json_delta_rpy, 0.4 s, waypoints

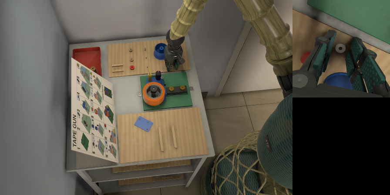R 500 -525 19, 1 0 -100, 98 18 1, 30. Base. Camera 682 320 1286, -2 -46 -89, -100 7 -1

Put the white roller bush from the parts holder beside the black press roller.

{"arm": {"position": {"x": -0.7, "y": -0.4, "z": -1.0}, "grip": 0.07}}
